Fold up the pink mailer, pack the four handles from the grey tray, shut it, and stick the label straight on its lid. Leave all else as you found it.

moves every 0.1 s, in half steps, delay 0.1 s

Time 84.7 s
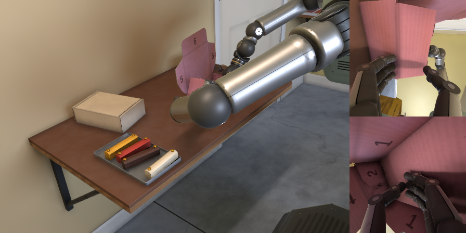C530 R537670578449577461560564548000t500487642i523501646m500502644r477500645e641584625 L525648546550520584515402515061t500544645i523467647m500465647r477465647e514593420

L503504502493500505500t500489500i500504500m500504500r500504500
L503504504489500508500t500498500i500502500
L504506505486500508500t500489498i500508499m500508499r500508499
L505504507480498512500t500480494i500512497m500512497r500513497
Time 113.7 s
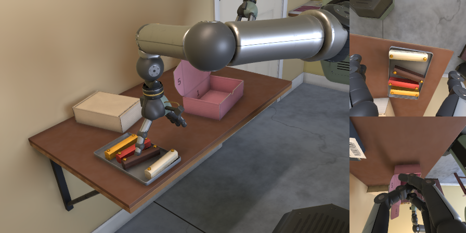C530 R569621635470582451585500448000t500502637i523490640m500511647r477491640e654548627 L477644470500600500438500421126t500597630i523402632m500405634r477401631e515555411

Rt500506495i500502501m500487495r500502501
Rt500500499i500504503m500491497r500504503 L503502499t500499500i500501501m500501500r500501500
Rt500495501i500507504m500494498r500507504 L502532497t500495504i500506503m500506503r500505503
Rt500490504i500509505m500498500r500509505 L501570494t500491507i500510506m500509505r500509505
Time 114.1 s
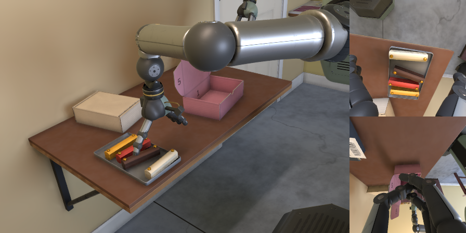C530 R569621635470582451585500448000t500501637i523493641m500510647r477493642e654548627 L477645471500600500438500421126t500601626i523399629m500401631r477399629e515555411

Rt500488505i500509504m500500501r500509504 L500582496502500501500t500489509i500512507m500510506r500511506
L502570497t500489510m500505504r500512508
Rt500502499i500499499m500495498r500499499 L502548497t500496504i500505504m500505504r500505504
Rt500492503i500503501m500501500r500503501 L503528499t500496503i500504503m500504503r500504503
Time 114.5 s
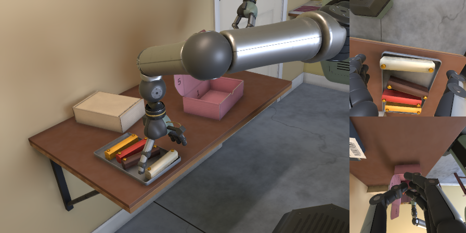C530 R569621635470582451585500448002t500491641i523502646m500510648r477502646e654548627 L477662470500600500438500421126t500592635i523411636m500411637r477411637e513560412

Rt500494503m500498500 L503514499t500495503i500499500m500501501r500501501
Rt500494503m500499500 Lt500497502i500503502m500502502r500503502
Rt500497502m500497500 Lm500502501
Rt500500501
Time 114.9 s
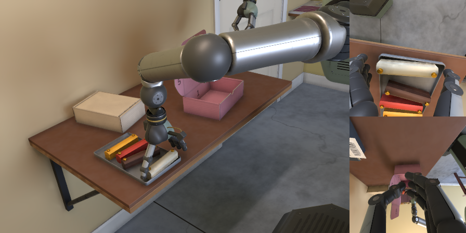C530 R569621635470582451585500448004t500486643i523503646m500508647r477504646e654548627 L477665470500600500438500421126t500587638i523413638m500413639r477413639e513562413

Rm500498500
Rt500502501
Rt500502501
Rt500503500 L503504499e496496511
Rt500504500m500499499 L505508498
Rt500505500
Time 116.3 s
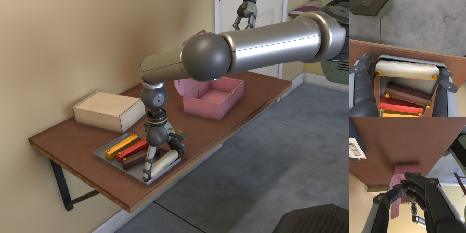C530 R569621635470582451585500448000t500492645i523502646m500506648r477502646e654548627 L478666469500600500438500421126t500581643i523419644m500426645r477419644e513561413

Lt500494501i500501500m500507501
Lt500497501
Lm500506502
Lt500498501
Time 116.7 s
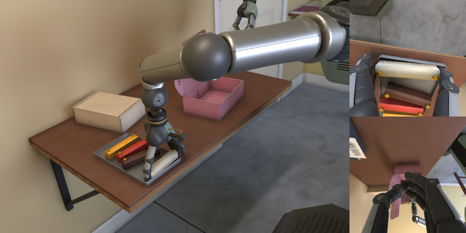C530 R569621635470582451585500448000t500492645i523502646m500506647r477502646e654548627 L478666469500600500438500421126t500576644i523420644m500428645r477420645e513561413

Lt500497501
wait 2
L502466501
L503436504
L508422514
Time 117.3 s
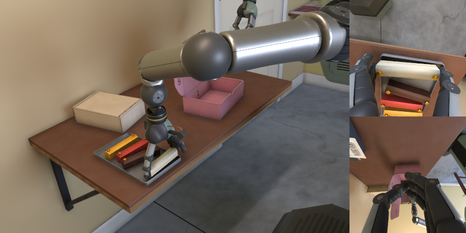C530 R569621635470582451585500448000t500492645i523502646m500506647r477502646e654548627 L478661470500600500438500421126t500577644i523420644m500428645r477420645e513561412

L518424529501500503500
Rt500502499 L526432549503498504500
L533446564503496504500e488472534
L539466577501498503500e481472551
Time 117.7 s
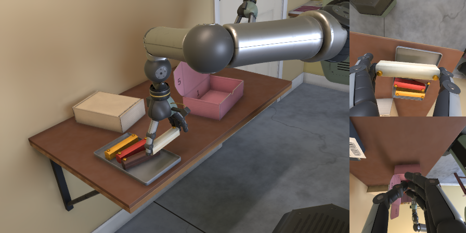C530 R569621635470582451585500448000t500492645i523502646m500506647r477502646e654548627 L482646478498600502439500421126t500577644i523420644m500428645r477421645e514556412

R503500499 L544484584503498504500e479476562
L547494588503498504500e478486568
L546496590503498504500e479492575
Rm500497499 L546496590503498504500e481490579
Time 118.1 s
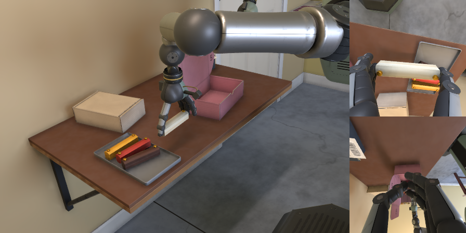C530 R569621635470582451585500448000t500492645i523502646m500506647r477502646e654548628 L491643496495600503441499420126t500577644i523420644m500428645r477420645e510551424

L547496588504498505500e486488582
L547496588504496505500e492478585
L547496588504496505500e498472593
L547496588504498505500e501480592
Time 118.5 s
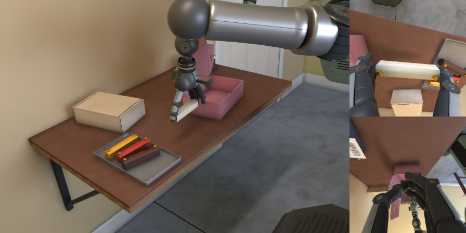C530 R569621635470582451585500448000t500492645i523502646m500506647r477502646e654548628 L500643516491600505443499418126t500577644i523420644m500428645r477420645e507548441

L548498586503498504500e504492592
L550498583503498504500e508498589
L553498582504498505500e513498587
L554496583504498505500
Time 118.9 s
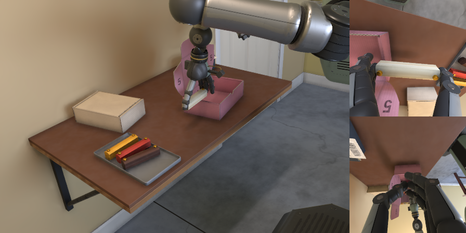C530 R569621635470582451585500448000t500492645i523502646m500506647r477502646e655548628 L511643536488599507444499417126t500577644i523420644m500428645r477420645e508545461

L554498583504498505500
L552502584505498503500
L549504585505498503500
L546506585504498505500e541508591
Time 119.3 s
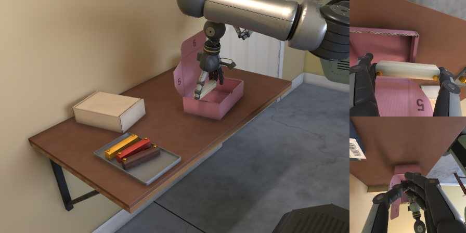C530 R570621636470582451585500448000t500492645i523502646m500506647r477502646e655548627 L521643552486599509445499416126t500577644i523420644m500428645r477420645e512546480

L543506583504498505500e544506584
L536506571
L527506550503498502500
L513502526
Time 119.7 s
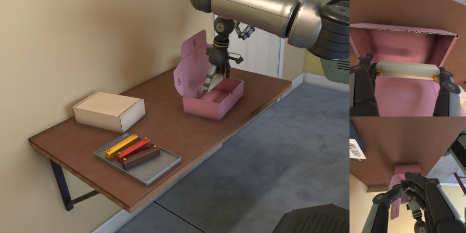C530 R570621636470582451585500448000t500492645i523502646m500506647r477502646e655548628 L530645571483598510447500415126t500577644i523420644m500428645r477420645e521547498

Rm500496499
hold
hold
Rm500496498
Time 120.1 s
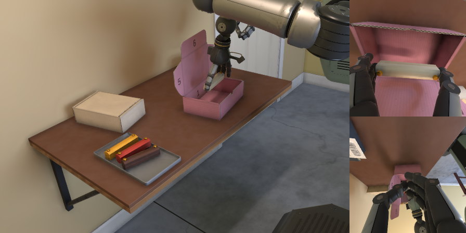C530 R569621635470582451585500448000t500492645i523502646m500506648r477502646e655548627 L532645574482598511447500415126t500577644i523420644m500428645r477420645e523548501

hold
hold
L497496496
Rm500497499
hold
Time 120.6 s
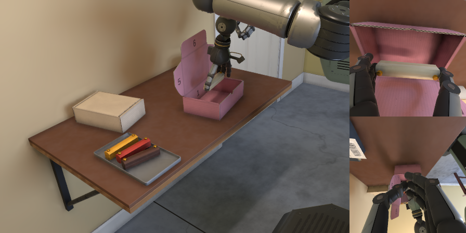C530 R570621636470582451585500448000t500492645i523502646m500506647r477502646e655548628 L532645574482598511447500415126t500577644i523420644m500428645r477420645e523548501

hold
L469508515
L441520531
L450536525
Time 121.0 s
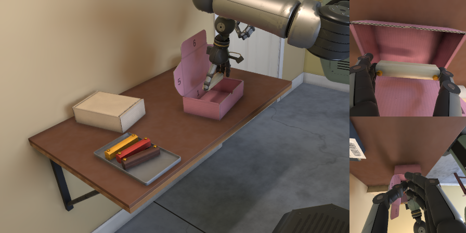C530 R570621635470582451585500448000t500492645i523502646m500506648r477502646e655548627 L529646575482598511447500415126t500577644i523420644m500428645r477420645e523549501

L476548510
L495552502
L499554497e507530516
L499550497e507528513
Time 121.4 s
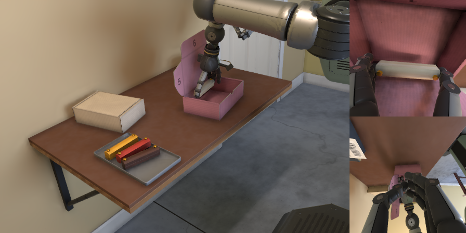C530 R569621636470582451585500448000t500492645i523502646m500506648r477502646e655548628 L522655579482598511447500415126t500577644i523420644m500428645r477420645e524556504

L497540501
L495528502
L491516504
L495506502
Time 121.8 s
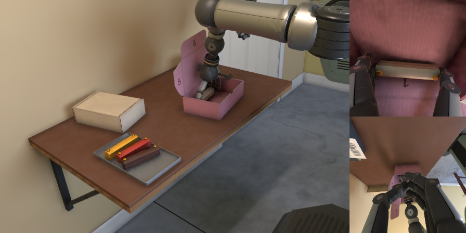C530 R570621636470582451585500448000t500492645i523502646m500506648r477502646e655548628 L521665580482598511447500415126t500577644i523420644m500428645r477420645e525561506

L498502499
hold
L499498497
hold
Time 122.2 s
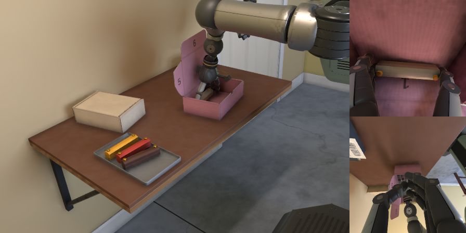C530 R570621635470582451585500448000t500492645i523502646m500506648r477502646e655548628 L520666581482598511447500415126t500577644i523420644m500428645r477420645e525562507

hold
Lt500499501m500503501
L499496497t500499500m500500501
Lt500501500i500499500m500499500r500499500
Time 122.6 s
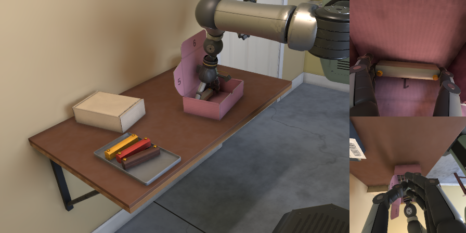C530 R570621636470582451585500448000t500492645i523502646m500506648r477502646e655548628 L520666581482598511447500415126t500577643i523420644m500428645r477420645e525562506

L501496498t500501499i500499499r500499499
Li500498499m500499500r500498499
Lt500502499
L502496497t500505497i500495497m500495499r500495497
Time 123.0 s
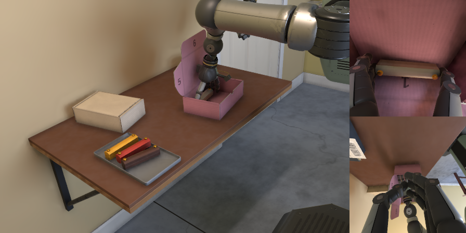C530 R570621636470582451585500448000t500492645i523502646m500506648r477502646e655548628 L520666581482598511447500415126t500578643i523419643m500426645r477419644e525562507

L502488497t500505497i500498498m500494497r500497497
L503470495t500504498i500500499m500493497r500499498
L507452492m500496498r500501500
L511436485t500501500i500502501
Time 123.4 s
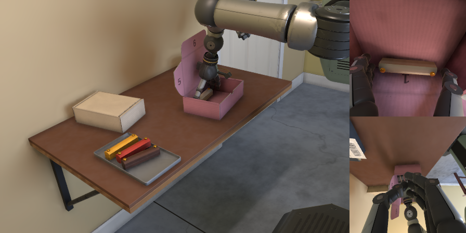C530 R570621636470582451585500448000t500492645i523502646m500506648r477502646e655548628 L520661580482598512447500415126t500583640i523417642m500420643r477417642e525560506

L514426478r500501501
L517430457498502499500e485450466
L518442435r500501500
L506462416497506498500
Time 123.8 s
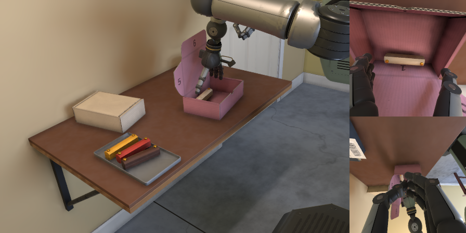C530 R570621636470582451585500448000t500492645i523502646m500506648r477502646e655548628 L524647574482598511447500415126t500583640i523418642m500419643r477418642e522551500

L490478403495508497500
L477490402494510494500
L468492406496510495500e468488418
L458496408495510497500
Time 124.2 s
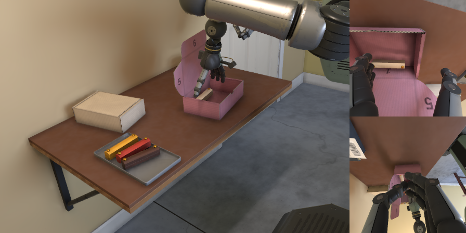C530 R569621635470582451585500448000t500492645i523502646m500506648r477502646e655548628 L521643554485598510441499419126t500583640i523418642m500419643r477419642e514546484

L451498411495510497500
L446500412494510494500
L444500416496510495500
L438500417496510495500e490502423
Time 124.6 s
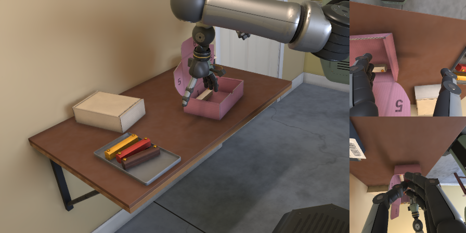C530 R570621636470582451585500448000t500492645i523502646m500506648r477502646e655548627 L510643535489599507435498424126t500583640i523418642m500419643r477419642e508545465

L436500423496510495500e495500431
L432500425496510495500e498502437
L431502427497510496500e500508443
L431502427497510498500e501508448
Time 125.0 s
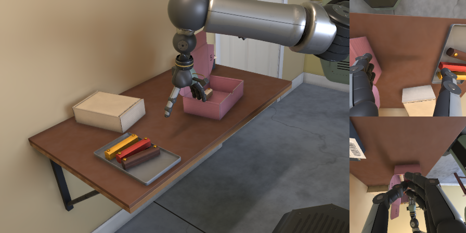C530 R570621635470582451585500448000t500492645i523502646m500506648r477502646e655548628 L496643518493600506429499429126t500583640i523418642m500419643r477419642e507545448

L431504427495510497500e503506458
L428502428496510495500e503506465
L429502430497508496500e503506470
L430502429497508496500
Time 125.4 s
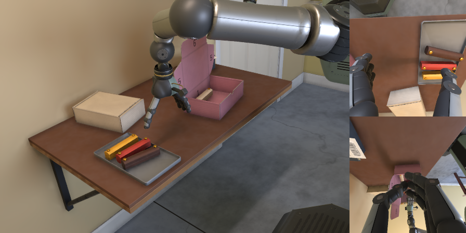C530 R569621635470582451585500448000t500492645i523502646m500506648r477502646e655548627 L480644503496600503424499435126t500583640i523418642m500419643r477419642e508546436

L430502429495510497500
L430502429495510497500
L434502433497510498500
L454500451498508499500
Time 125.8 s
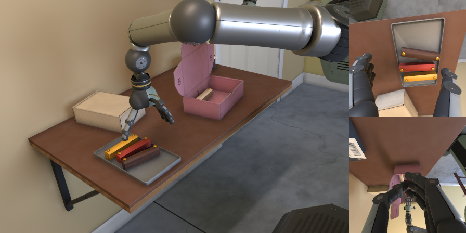C530 R569621635470582451585500448000t500492645i523502646m500506648r477502646e655548628 L465645487499600501420500441126t500583640i523419642m500419643r477419642e508548432

L476500473498504499500
hold
L501498498
hold
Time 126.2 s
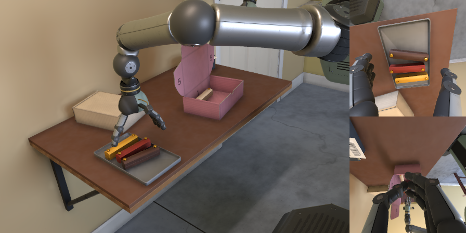C530 R569621635470582451585500448000t500492645i523502646m500506648r477502646e655548627 L460645482500600500418500443126t500583640i523419642m500419643r477419642e508549431

hold
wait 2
L502498501
L503498502
hold
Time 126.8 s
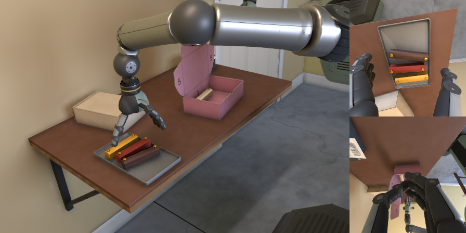C530 R569621635470582451585500448000t500492645i523502646m500506648r477502646e655548628 L460645482500600500418500443126t500583640i523419642m500419643r477419642e508549431

hold
hold
L497538496500502500500t500504498i500496498m500496498r500496498
L493578496500504500500t500504497i500496497m500495497r500496497
L494584494500504500500m500496497e489556512
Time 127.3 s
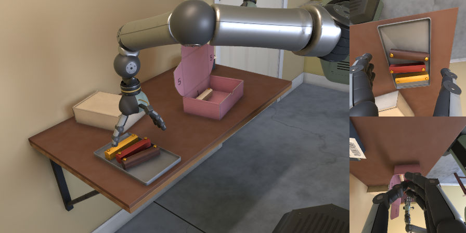C530 R570621635470582451585500448000t500492645i523502646m500506648r477502646e654548628 L460648482500600500418500443126t500584640i523418642m500418642r477418642e508550432

L497562498i500498498e492554507
L502542497e495532509
L504522497
L504508500t500501500
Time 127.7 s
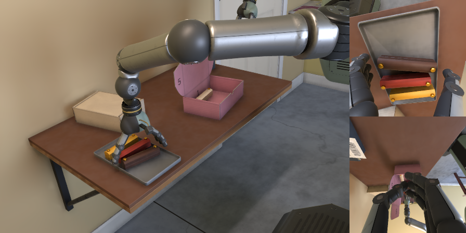C530 R569621635470582451585500448000t500492645i523502646m500506648r477502646e655548628 L458663482500600500417500445126t500587638i523415640m500415640r477415639e506560434

hold
hold
L501498498
hold
L504502497
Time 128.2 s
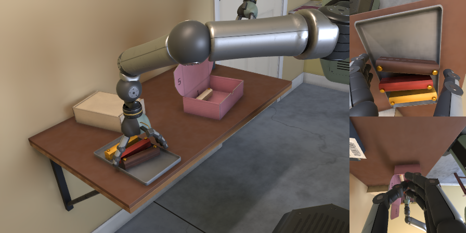C530 R569621635470582451585500448000t500492645i523502646m500506648r477502646e655548628 L459664482500600500417500445126t500588638i523414639m500414639r477415639e506560434

L506508497
hold
hold
L500498500
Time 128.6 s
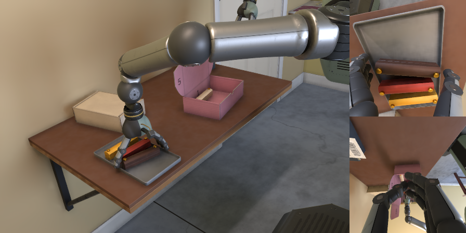C530 R569621635470582451585500448000t500492645i523502646m500506648r477502646e655548628 L459666481500600500417500445126t500588638i523414639m500414639r477415639e506561434

hold
Lt500499501i500506504m500506504r500506504
Lt500489507m500516507
Li500505504r500506504
Li500502502r500503503
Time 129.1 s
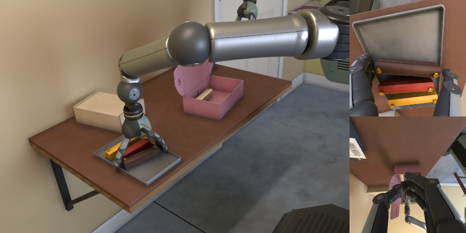C530 R569621635470582451585500448000t500492645i523502646m500506648r477502646e655548628 L459666481500600500417500445126t500584640i523419642m500423644r477419642e506561434

Lm500508502
Lt500495502m500508502
Lm500509502
Lm500511502
Lm500512503
Lm500514503
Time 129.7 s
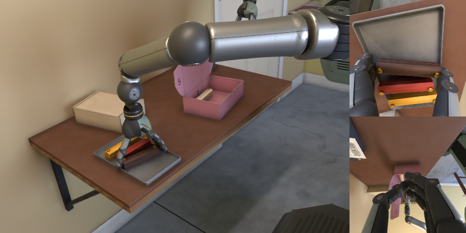C530 R569621635470582451585500448000t500492645i523502646m500506648r477502646e655548628 L459666481500600500417500445126t500579643i523420644m500430646r477421644e506561434

Lm500516503
hold
hold
L503468499
L504436500
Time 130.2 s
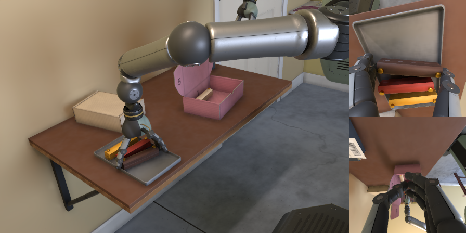C530 R569621635470582451585500448000t500492645i523502646m500506648r477502646e655548628 L459666481500600500417500445126t500581642i523420644m500433646r477421644e506561434

L514420512502498501500
L527424522502496501500
L540434536500492500500
L552446550500490500500
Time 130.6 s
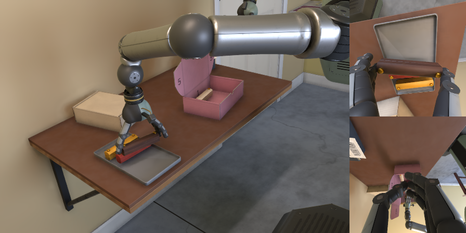C530 R569621635470582451585500448000t500492645i523502646m500506648r477502646e655548628 L461653483499600501417500444126t500581642i523420644m500433646r477421645e507555430

L563466560501490503500e498482524
L569484566501490503500e497484530
L573492571502490501500e495484541
L576494570502490501500e496482548
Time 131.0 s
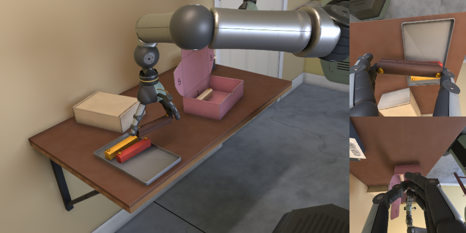C530 R569621635470582451585500448000t500492645i523502646m500506648r477502646e654548627 L472644494498600501421499438126t500581642i523420644m500433646r477421645e508551433

L574496569502490501500e496486553
L572496568502490501500e496492553
L574496569502490501500e496496560
L574498569502490501500e498498565
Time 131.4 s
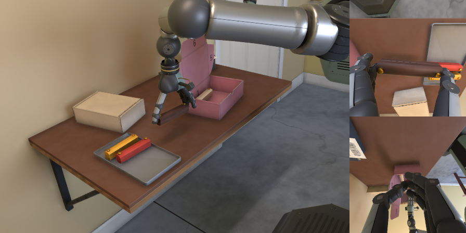C530 R569621635470582451585500448000t500492645i523502646m500506648r477502646e654548628 L490643512497600502427499431126t500581642i523420644m500433646r477421645e507547443

L570498571502490501500e501498572
L566496574502490501500e509482578
L561496575502490501500e513482583
L561496580503490502500e515492584
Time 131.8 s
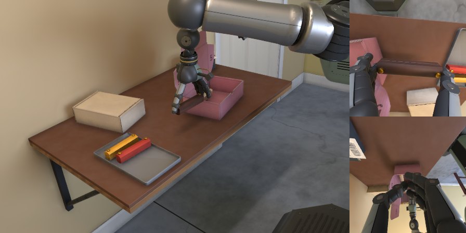C530 R569621635470582451585500448000t500492645i523502646m500506648r477502646e655548628 L503643526496600502432499427126t500581642i523420644m500433646r477421645e507545458

L559500579502490501500e518500586
L554498580502490501500
L552500584503492502500
L549504585503492502500
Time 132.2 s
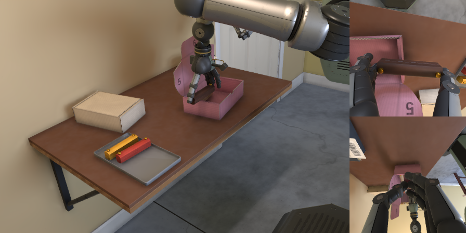C530 R570621635470582451585500448000t500492645i523502646m500506648r477502646e655548628 L517642546494600503439499421126t500581642i523420644m500433646r477421645e511544476

L546506585503490502500
L543506583502490501500e543514586
L538506576502492501500e545512575
L531506563503492502500e541510562
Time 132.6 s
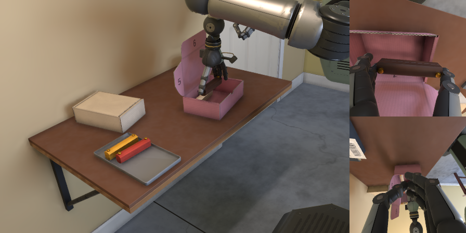C530 R570621636470582451585500448000t500492645i523502646m500506648r477502646e655548628 L527644566493600504444499417126t500581642i523420644m500433646r477421645e519547495

L517504535e523510533
hold
hold
hold
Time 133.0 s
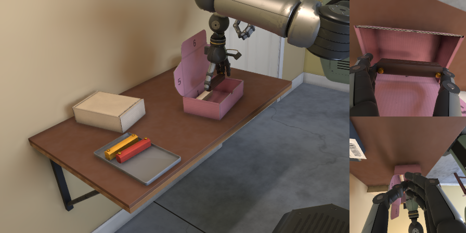C530 R570621636470582451585500448000t500492645i523502646m500506648r477502646e655548627 L531645575492600504448500415126t500581642i523420644m500433646r477421645e525549503

hold
hold
hold
L500498496
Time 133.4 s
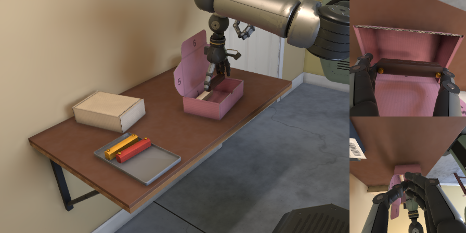C530 R570621635470582451585500448000t500492645i523502646m500506648r477502646e655548628 L531645575492600505447500415126t500581642i523420644m500433646r477421645e524548503

hold
hold
hold
L486518508
L474540518
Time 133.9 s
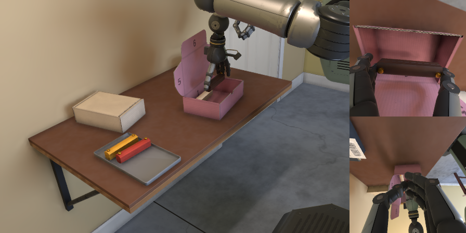C530 R570621636470582451585500448000t500492645i523502646m500506648r477502646e655548628 L531645575492600505447500415126t500581642i523420644m500433646r477421645e524548503

L482554513
L495556504
L499556497
L499550497
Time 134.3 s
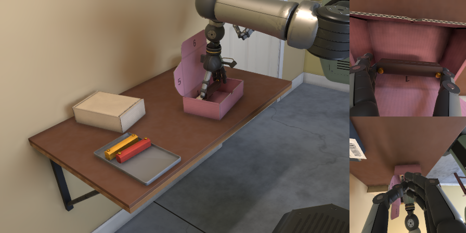C530 R569621636470582451585500448000t500492645i523502646m500506648r477502646e655548628 L527656577492600504447500415126t500581642i523420644m500433646r477421645e525556506

L498538499
L495526502
L494514503
L495508502
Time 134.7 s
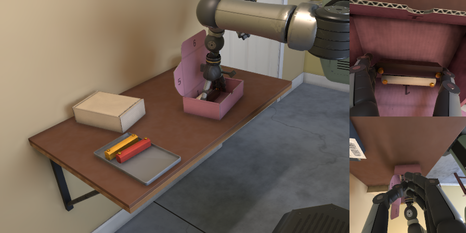C530 R570621636470582451585500448000t500492645i523502646m500506648r477502646e655548628 L527664578492600505448500415126t500581642i523420644m500433646r477421645e526562508

hold
hold
hold
L499498497t500497502m500501501
